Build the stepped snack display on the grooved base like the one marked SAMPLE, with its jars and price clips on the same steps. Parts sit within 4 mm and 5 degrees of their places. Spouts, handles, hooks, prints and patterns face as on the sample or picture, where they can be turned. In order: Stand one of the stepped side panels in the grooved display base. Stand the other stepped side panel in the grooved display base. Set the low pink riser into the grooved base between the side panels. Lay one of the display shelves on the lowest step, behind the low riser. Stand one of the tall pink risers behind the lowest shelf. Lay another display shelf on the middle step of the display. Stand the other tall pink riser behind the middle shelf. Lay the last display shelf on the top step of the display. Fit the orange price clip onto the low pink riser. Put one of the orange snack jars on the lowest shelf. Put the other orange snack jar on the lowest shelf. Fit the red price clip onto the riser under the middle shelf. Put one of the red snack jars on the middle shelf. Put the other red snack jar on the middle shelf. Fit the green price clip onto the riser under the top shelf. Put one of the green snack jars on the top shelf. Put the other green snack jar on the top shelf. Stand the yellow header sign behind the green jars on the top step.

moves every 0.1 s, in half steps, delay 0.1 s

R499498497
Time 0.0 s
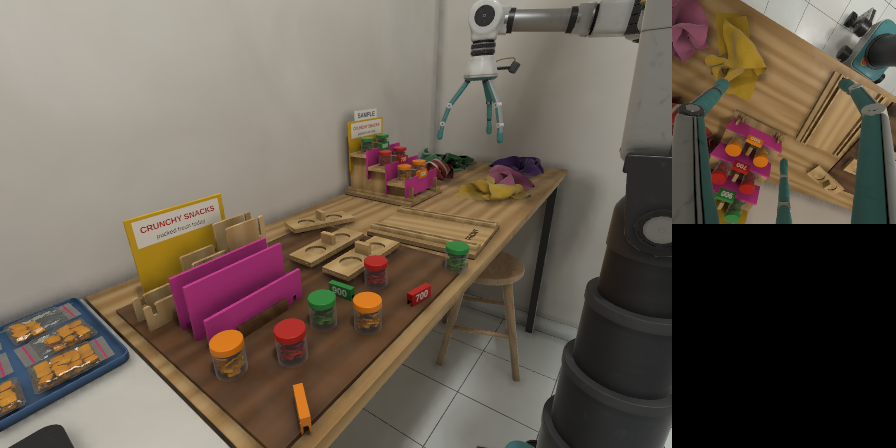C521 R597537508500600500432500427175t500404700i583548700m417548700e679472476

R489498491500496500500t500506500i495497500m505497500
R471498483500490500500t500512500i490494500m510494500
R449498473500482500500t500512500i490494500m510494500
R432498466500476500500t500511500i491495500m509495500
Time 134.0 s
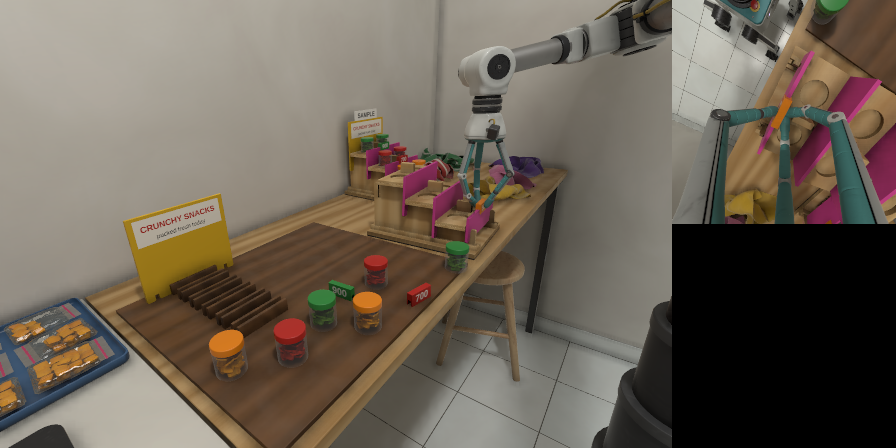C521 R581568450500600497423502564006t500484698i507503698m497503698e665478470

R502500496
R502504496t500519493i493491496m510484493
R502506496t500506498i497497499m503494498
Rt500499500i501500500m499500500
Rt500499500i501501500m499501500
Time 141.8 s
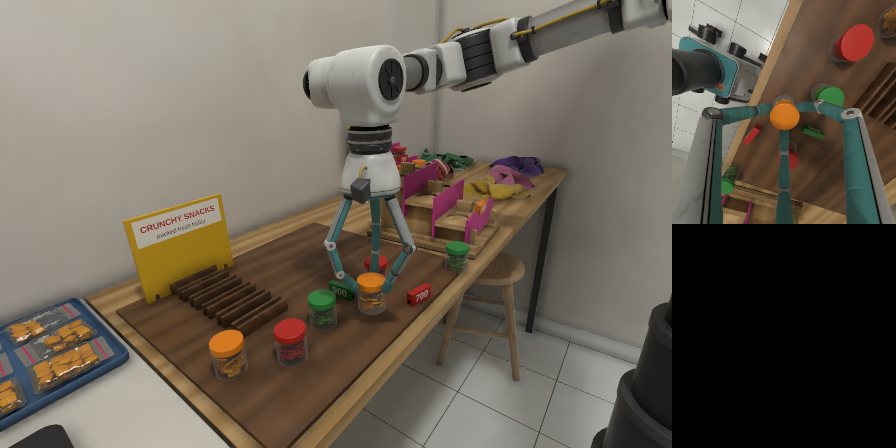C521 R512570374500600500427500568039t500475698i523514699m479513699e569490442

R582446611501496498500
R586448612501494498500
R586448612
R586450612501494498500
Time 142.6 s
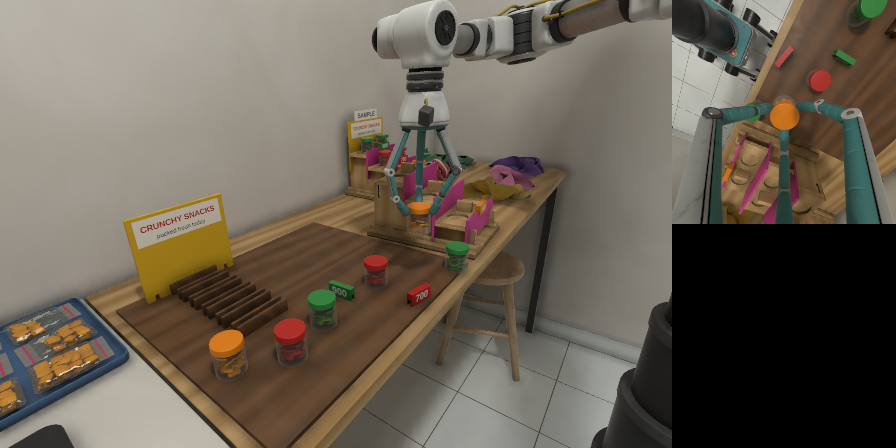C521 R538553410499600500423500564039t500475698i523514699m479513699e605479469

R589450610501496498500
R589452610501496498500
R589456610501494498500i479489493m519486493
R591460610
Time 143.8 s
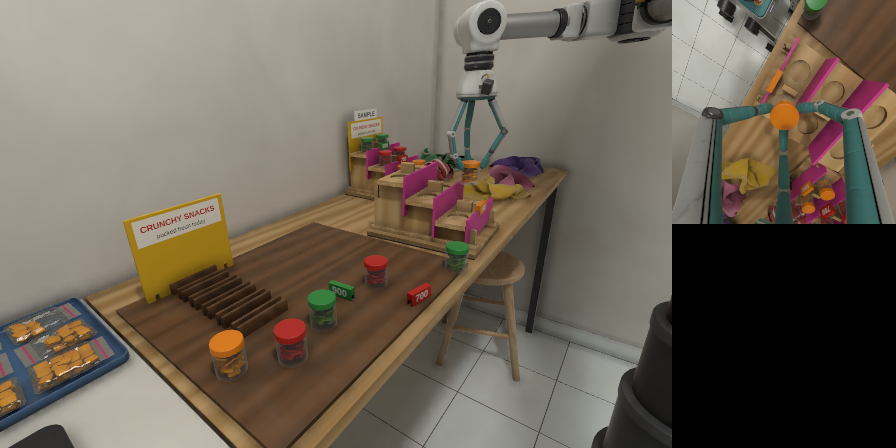C521 R578548461500600499419501559039t500475698i523514699m478512699e666472470

R507550505
hold
hold
R500500496
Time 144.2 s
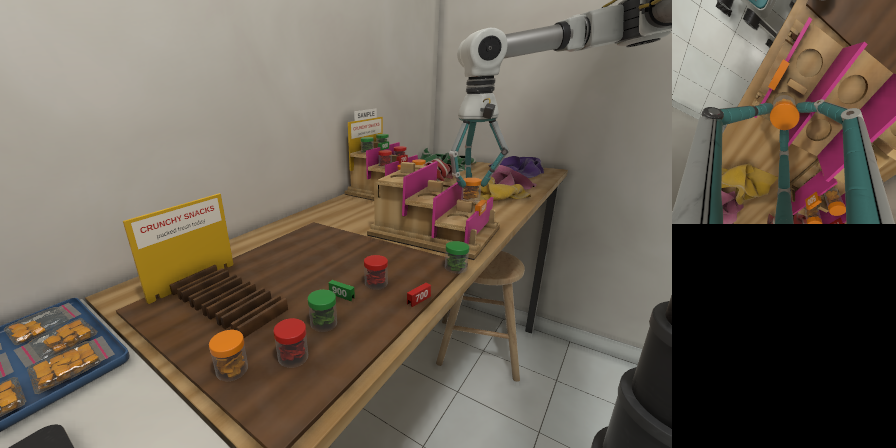C521 R581559463500600500419500558039t500475698i523514699m478513699e668473469

hold
hold
R501500498
R501504498
R502508496
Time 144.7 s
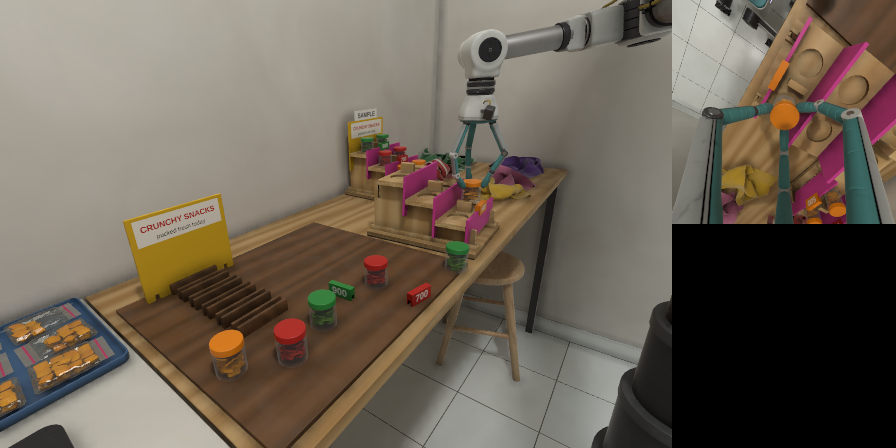C521 R580559463500600500419500558039t500475698i523514699m478513699e668474469

R502510496501500503500
R500510496
R502510496
R500510496
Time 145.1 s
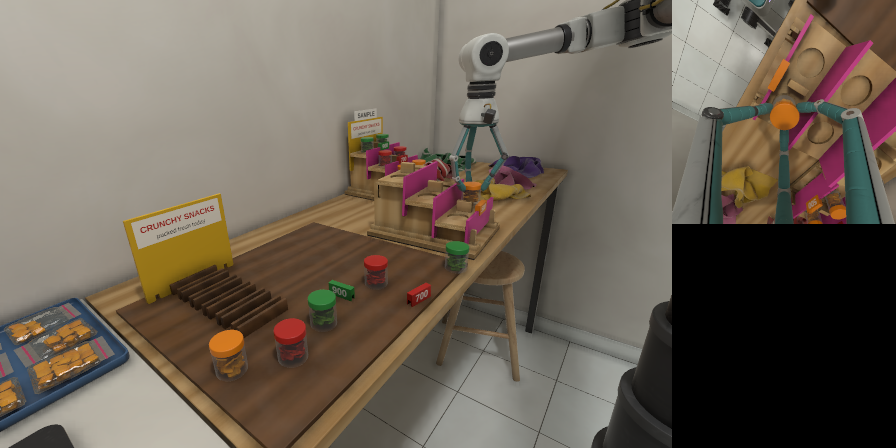C521 R581561463499600500419499558039t500475698i523514699m478513699e668474469

R500510496
R500510496
R502510496
R501508498
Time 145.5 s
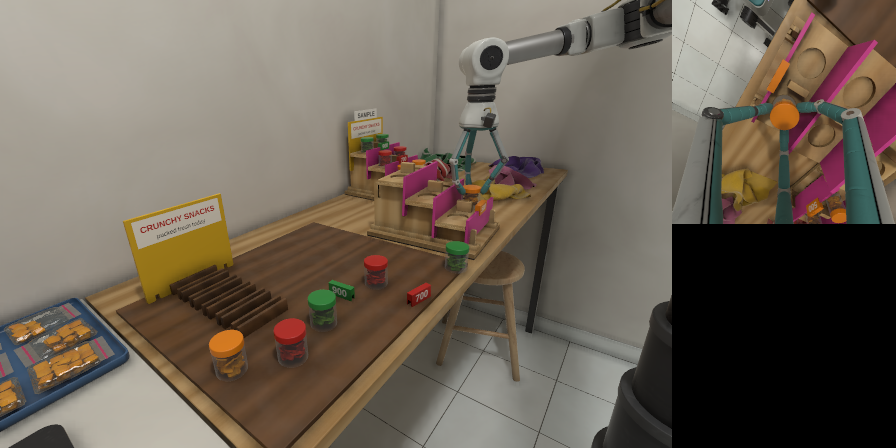C521 R581563463499600500419499558039t500475698i523514699m478513699e668474469

Rt500514497i480487494m520486493
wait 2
Rt500507498i490494497m510494497
Rt500501500i500501500m500501500
Rt500499500i501501500m499501500
Rt500499500i501501500m499501500
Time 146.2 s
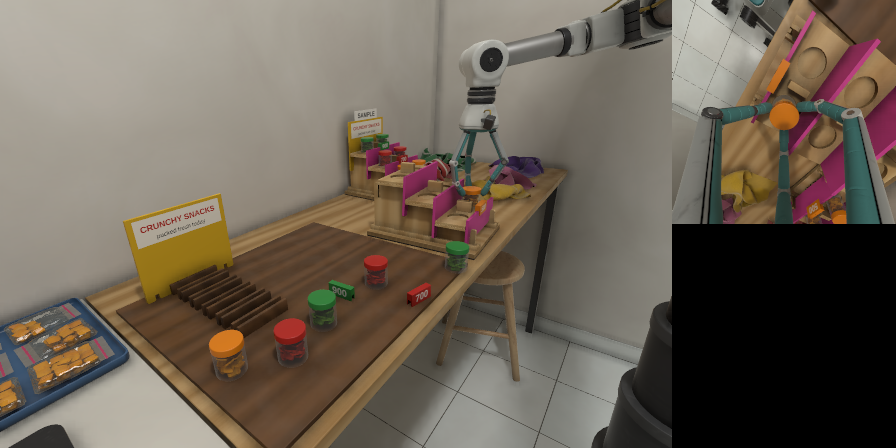C521 R581564463499600500419499558041t500473699i524514699m477513699e668475469

Rt500498500i501501500m499501500
Rt500498500i502501500m498501500
R500496496t500495500i505503500m495503500
Rt500495500i504502500m495503500
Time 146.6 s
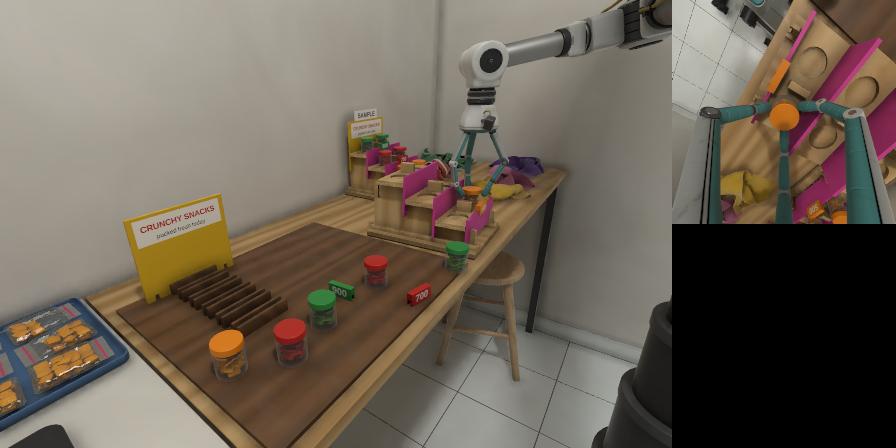C521 R581564463499600500419499558046t500471699i526516699m475515699e668475469

hold
R500484496
R500464496
R489442486t500496500i503501500m497502500
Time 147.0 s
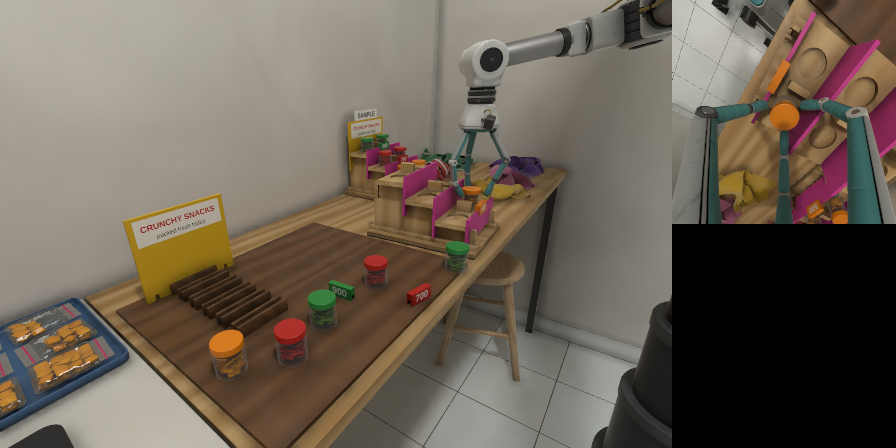C521 R581563463499600500419499558055t500466699i530517699m471517699e668475469

R469428467
R443434442500498500500
R419454420
R405476408e388506525
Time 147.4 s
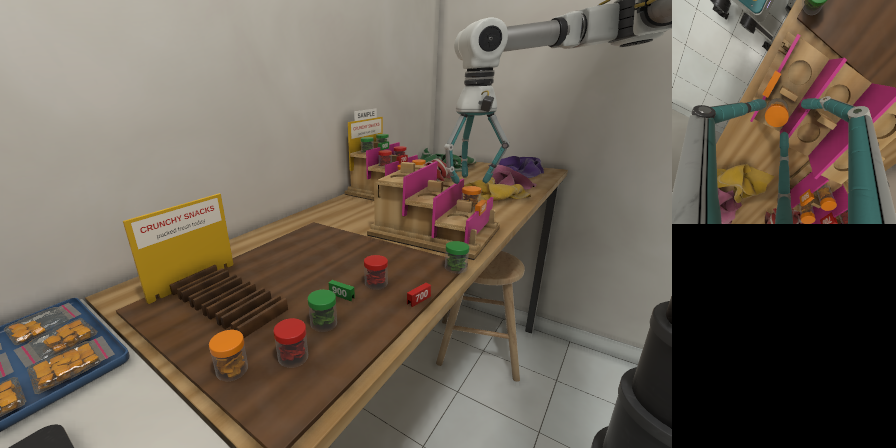C521 R575553457499600500418499558061t500462699i532518699m468519699e665473470

R398492400501498498500
R395500397
R395504397500496500500
R395504397
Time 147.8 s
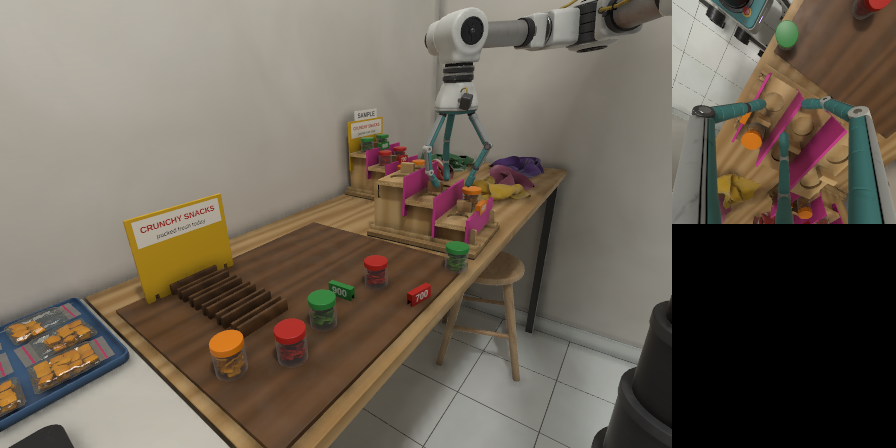C521 R559552442500600501418499557062t500462699i532518699m468519699e644475474

R395504397
R396504395500498500500
R395506397500498500500e360512471
R395506397
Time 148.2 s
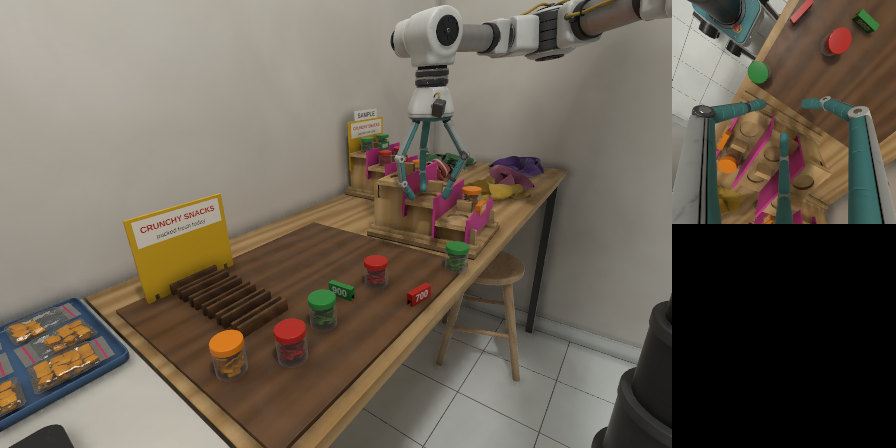C521 R542553426500600500417500556062t500462699i532518699m468519699e620478473

R395504397499498502500
R395504397499496502500
R395504397
R395506397
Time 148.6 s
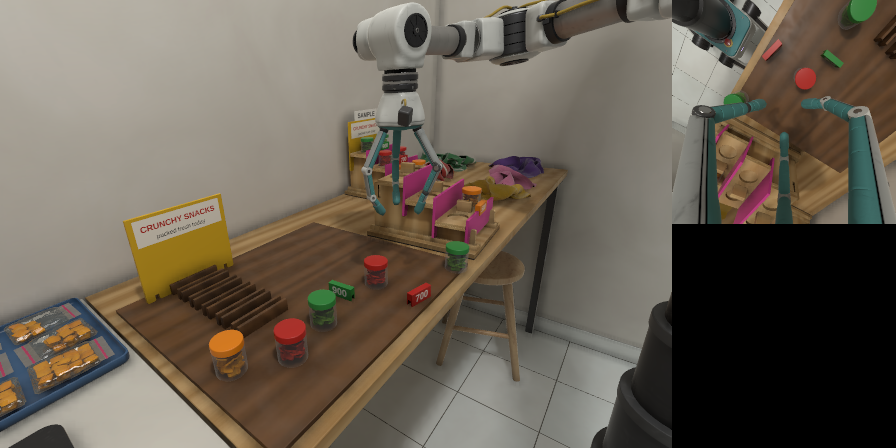C521 R525554410500600500416500555062t500462699i532518699m468519699e597480465

R397506397500498500500
R397504397
R397504397500498500500
R395504397501498503500
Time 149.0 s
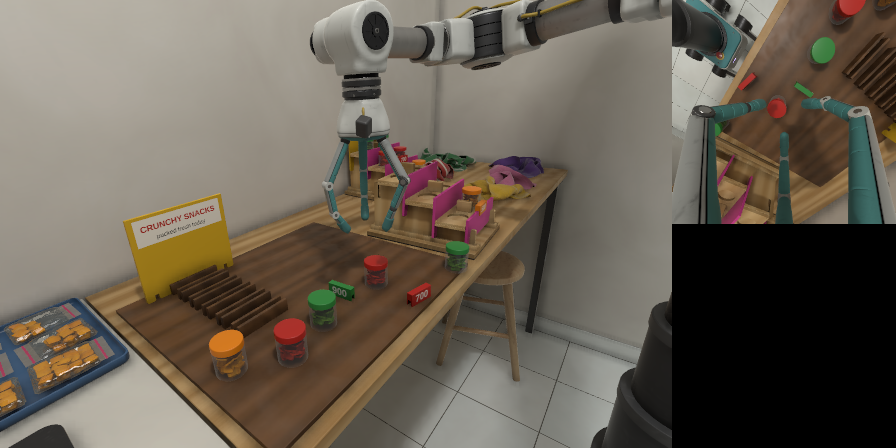C521 R508555394501600500416501554062t500462699i532518699m468519699e578481453

R395504397501496503500
R395504397
R395504397
R397508397499498502500
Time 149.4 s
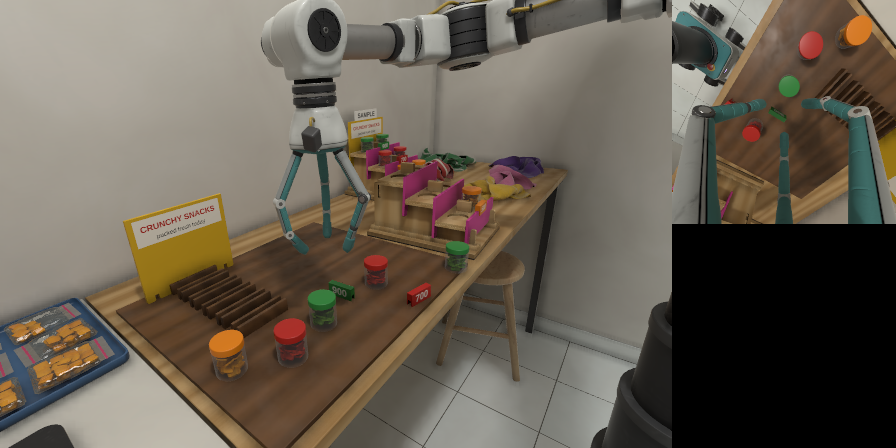C521 R491556377501600500415500552062t500462699i532518699m468519699e561481436

R399512398499498502500
R411520410
R434528431
R460530458501498503500
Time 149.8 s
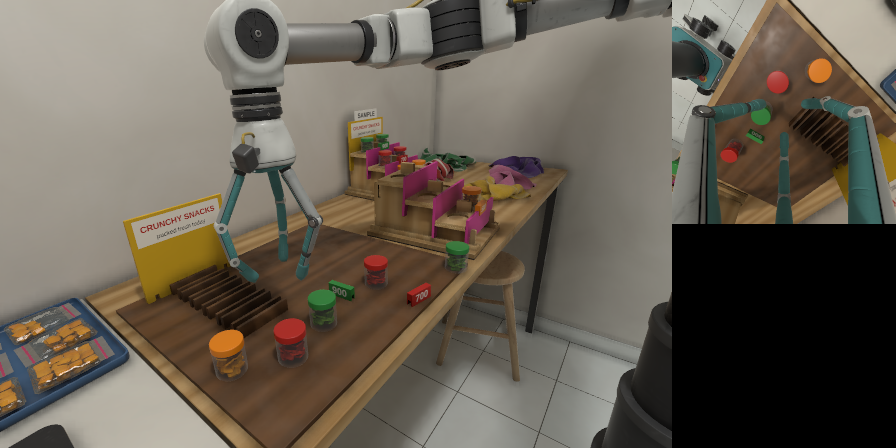C521 R476559362501600500414501552062t500462699i532518699m468519699e549481415

R480520480
hold
R499500497
hold
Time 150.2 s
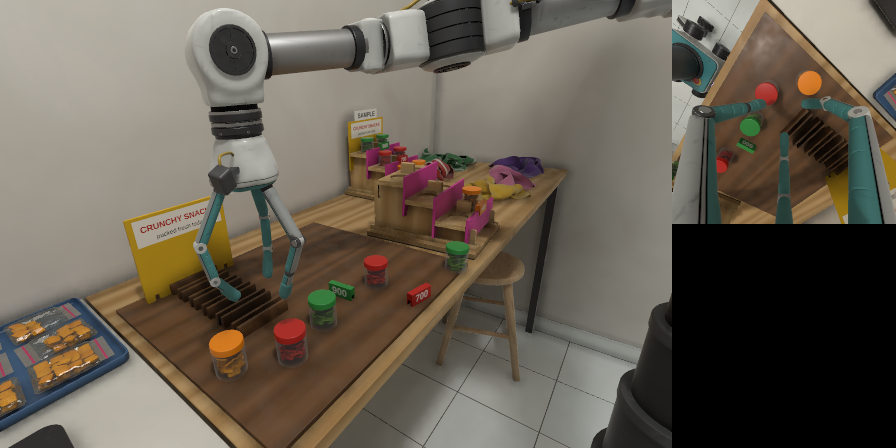C521 R472562358500600500414500551062t500462699i532518699m468519699e546483407

hold
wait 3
R504498502
hold
hold
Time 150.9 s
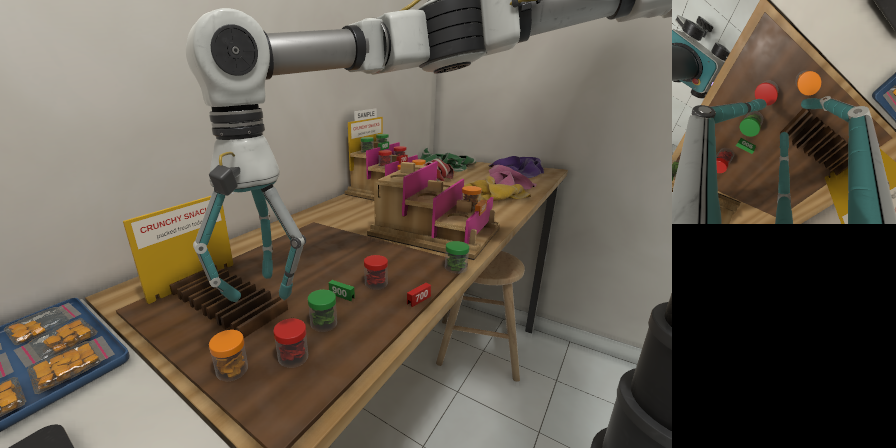C521 R472562358500600500414500551062t500462699i532518699m468519699e546483407

hold
hold
B500501500
B502510500
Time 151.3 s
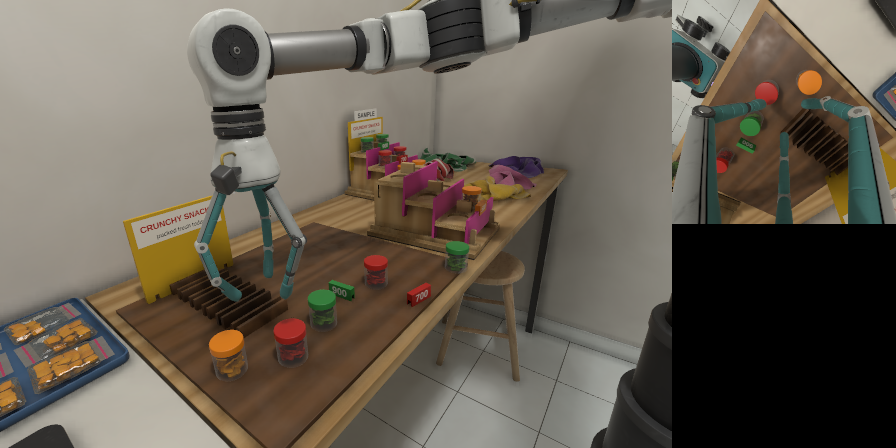C521 R472562358500600500414500551062t500462699i532518699m468519699e546483407

B504524500
R496500494 B506538500
B506541501
B505532501
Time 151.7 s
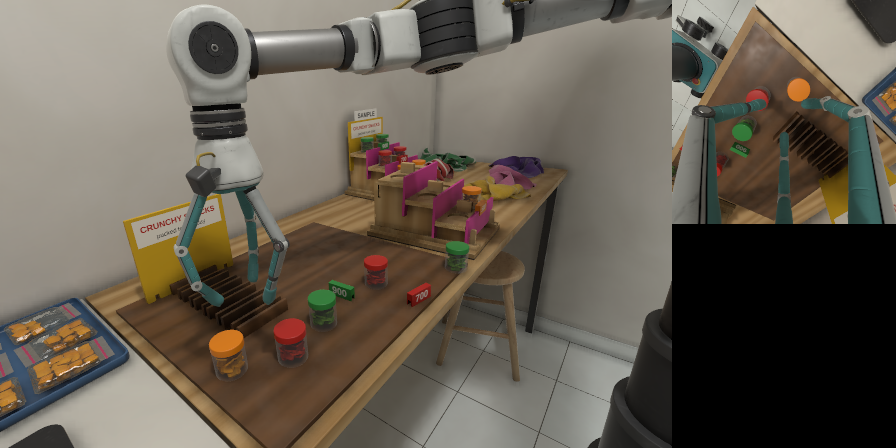C521 R465562353500600500414500551062t500462699i532518699m468519699e540483401

B502515500
hold
hold
hold
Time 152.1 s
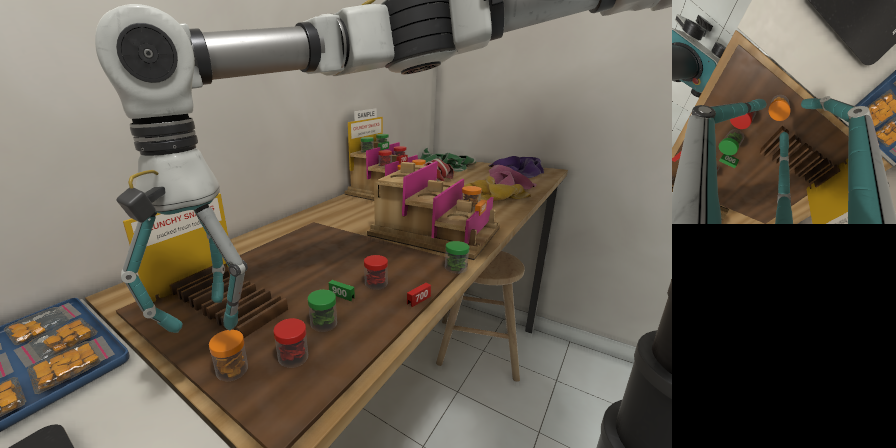C521 R458563345501600501414500551062t500462699i532518699m468519699e533483396

hold
hold
hold
hold
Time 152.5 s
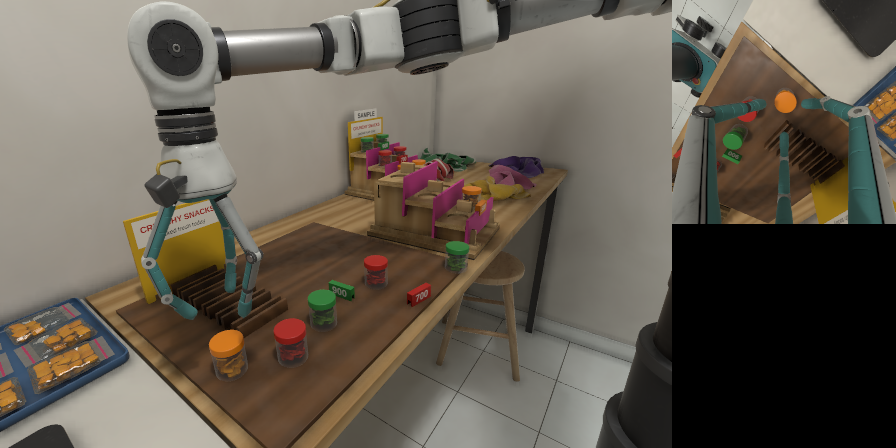C521 R460562348500600500414500551062t500462699i532518699m468519699e534483397

hold
hold
hold
R503500499 B500500500
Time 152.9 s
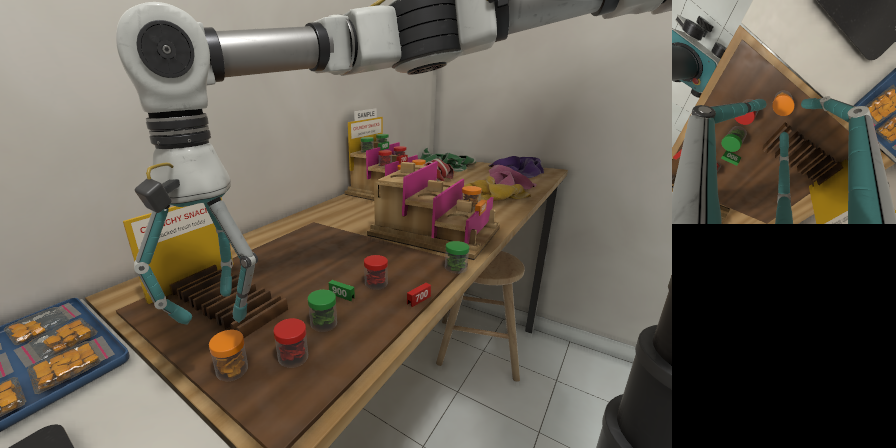C521 R459562347500600500414500551062t500462699i532518699m468519699e534483396

R503510499
R504522502
R504532502
R504532502
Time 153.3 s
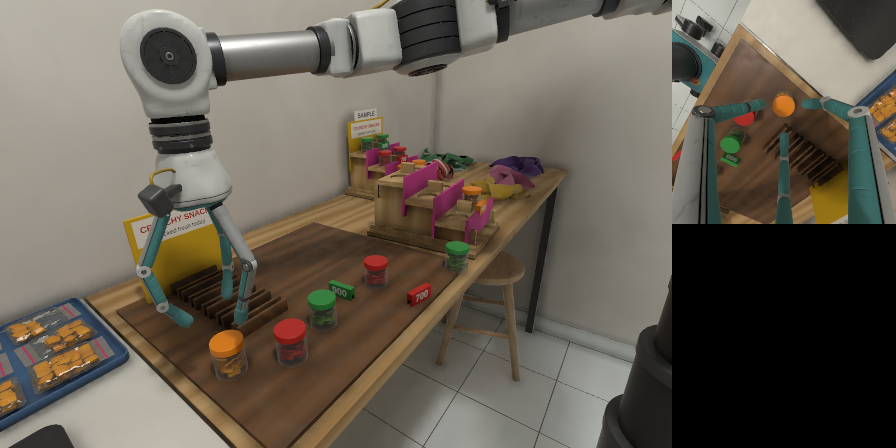C521 R459564347500600500414500551062t500462699i532518699m468519699e534483396

R504524500
R503512499
hold
hold
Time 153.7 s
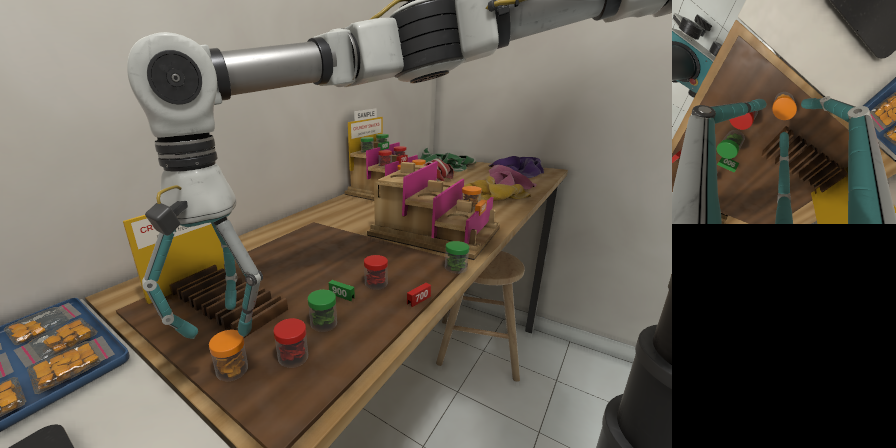C521 R460568348500600500414500551062t500462699i532518699m468519699e534486396

hold
R500512500
R499528502500502500500
R501540503
R502542501t500502501i498499501m502499501
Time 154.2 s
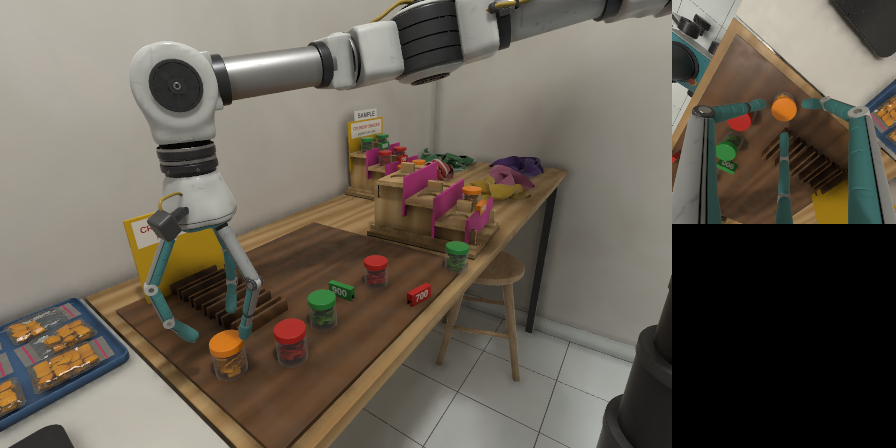C521 R459571348500600500414500551062t500462699i532518699m468519699e534486396

R503538499t500508501i496498501m504497501
R501532498t500505500i496498500m504497500
Rt500506500i495497500m505497500
R501510498t500502499i497499499m503498499
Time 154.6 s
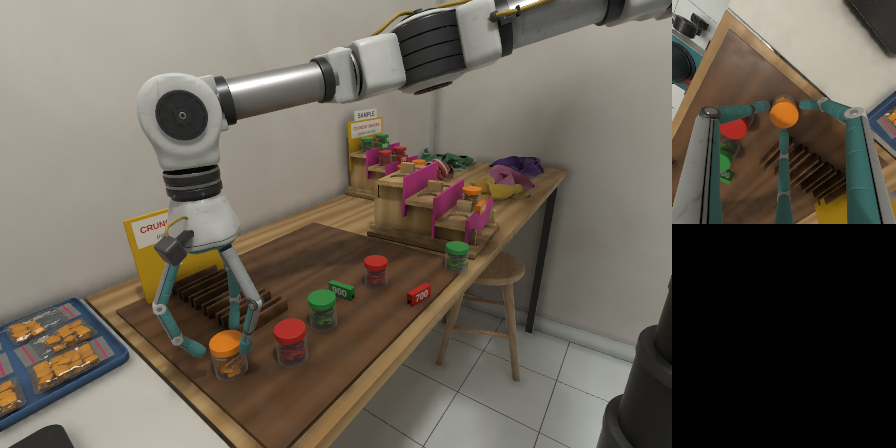C521 R459577348500600500414500551052t500469700i529516700m472516700e535490395

R501502498t500508498i491495498m509495498
Rt500504500i496498500m504498500
Rt500498501i501501501m499501501
Rt500504499i494496498m506496498
Rt500511497i485491495m515491495
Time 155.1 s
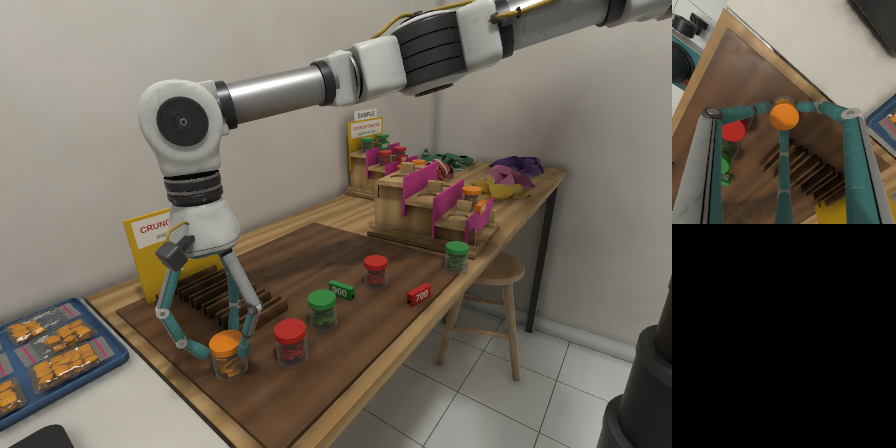C521 R459578348500600500414500552041t500473699i523514699m477513699e535491394

Rt500516495i480488493m521488493
Rt500515496i481489494m519489494
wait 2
R504474500
R507448503
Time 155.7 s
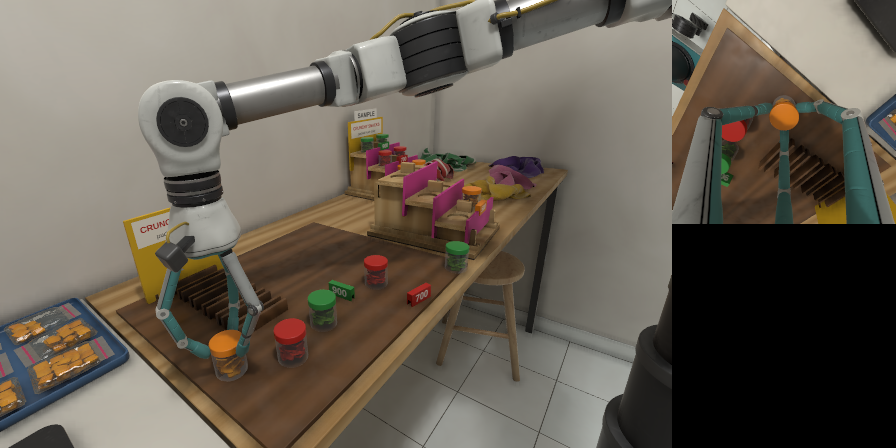C521 R459578348500600500414500552039t500474698i523513698m478513699e535491394

R518420514
R535410529
R555408548
R577418567500502500500
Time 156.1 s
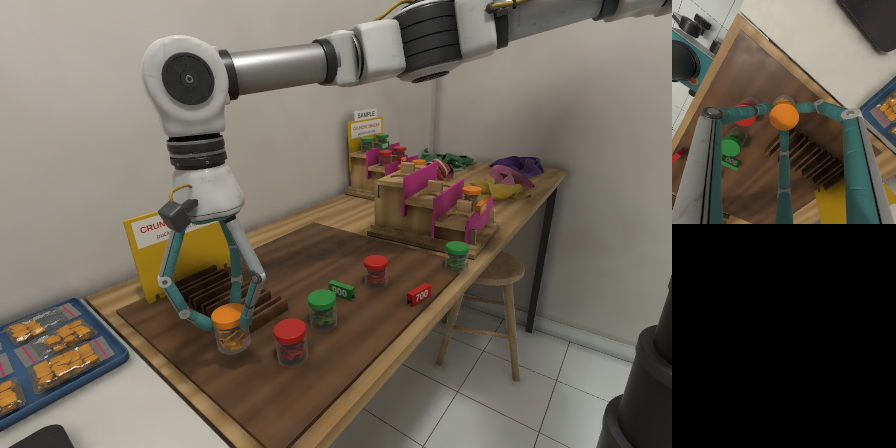C521 R462567351500600500414500551039t500474698i523513698m478513699e535486400

R593432581
R603446589
R608458592499502497500
R609464594499504497500e589492614
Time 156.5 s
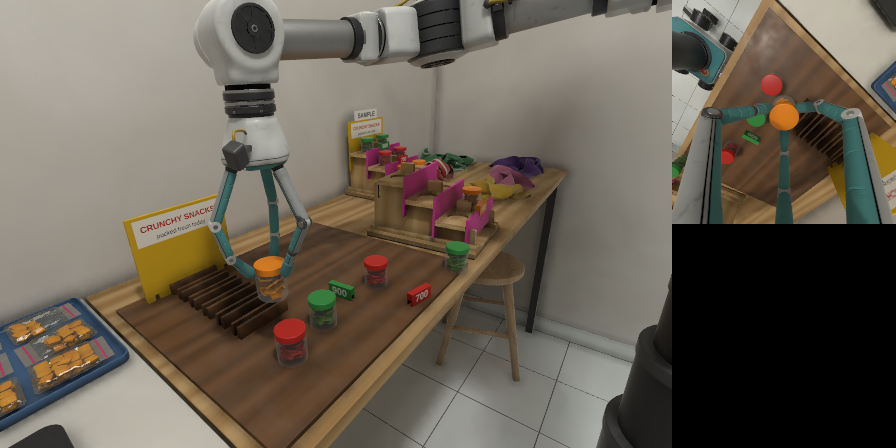C521 R476556364499600500415499552039t500474698i523513698m478513699e544480419

R611466595e596494608
R611468595
R612468593501502498500
R610468593
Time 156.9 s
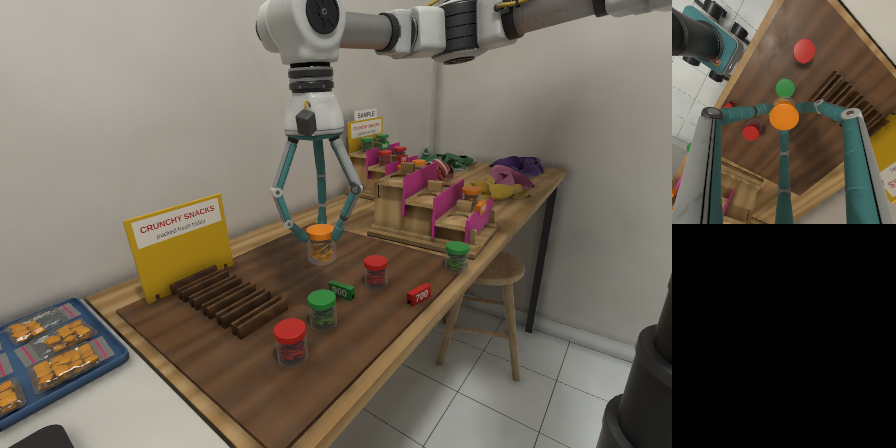C521 R494551380499600500416499554039t500474698i523513698m478513699e559479437

R608468592501502498500
R607468594501502498500
R607468594
R609468594501502498500
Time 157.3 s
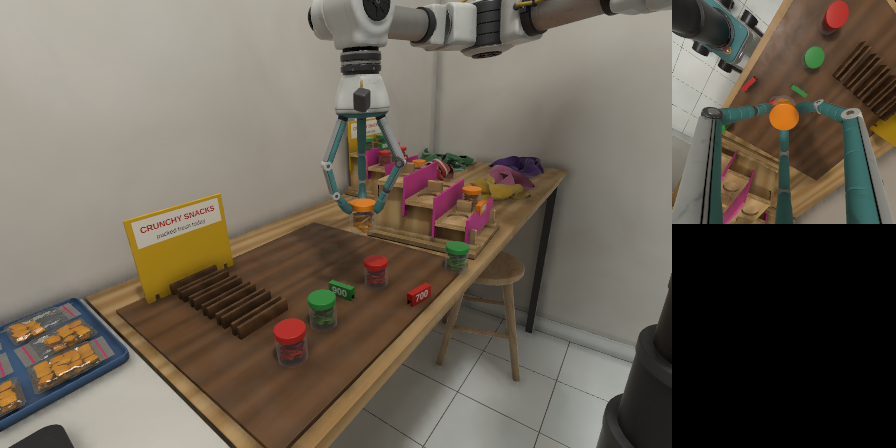C521 R511546395499600500416499555039t500474698i523513698m478513699e578476451

R610466593
R610468593501504498500
R610468593
R610470593
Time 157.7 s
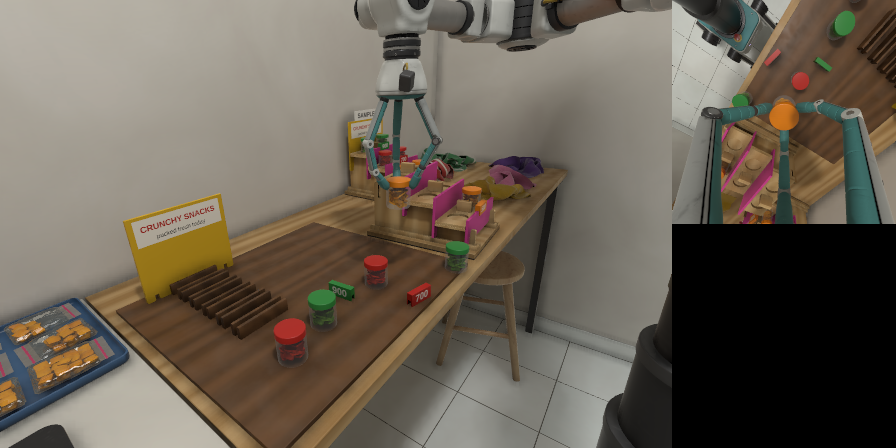C521 R529541411499600500417499556039t500474698i523513698m478513699e600473460

R609476594501502498500i481489494m518488494
R609484594
R609498594501502498500
R606510591501502498500
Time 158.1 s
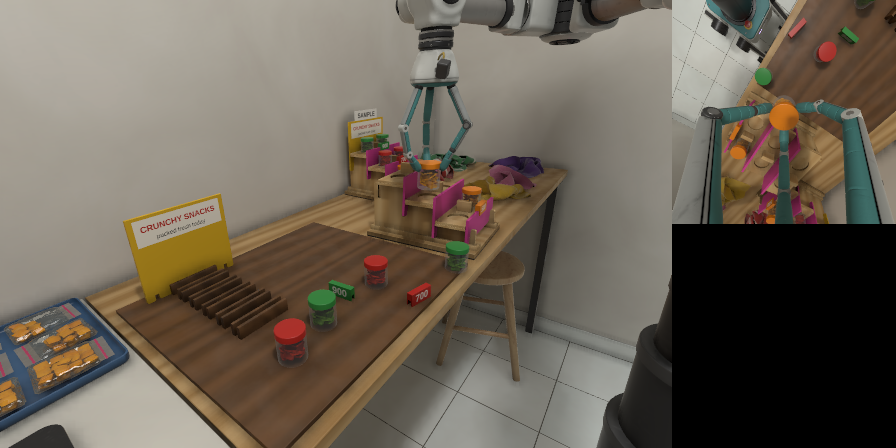C521 R547538427499600500418499557039t500474698i522513698m478513699e624471464

R599530583
R587550571501502498500
R567572556501502498500e591506477
R549588542
